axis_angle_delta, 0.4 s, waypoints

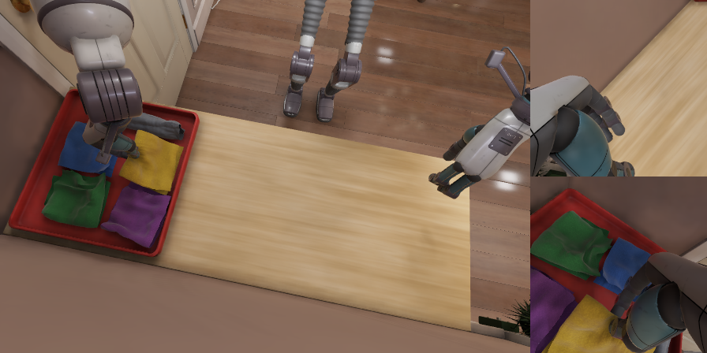R 761 -515 88, 2 24 -97, -10 -96 -25, 0, tips 24 54 151, 29 75 153, 5 67 154. L 720 198 177, -7 2 -100, -92 38 7, 40, tips 21 -28 153, 30 -88 154, 6 -88 154. Base. Camera 980 -177 765, -29 -1 -96, -14 99 3

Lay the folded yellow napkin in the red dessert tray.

right position: -0.4 -2.9 -2.3; rotation: -1.00 0.05 -0.01 2.7; gripper: 0.1; thumb: 0.2 2.5 -1.3; index: 0.0 -1.7 -0.6; middle: 0.2 -1.1 -0.5
left position: 0.0 0.0 0.0; gripper: 4.0; thumb: 0.0 0.0 0.0; index: 0.0 -0.1 0.0
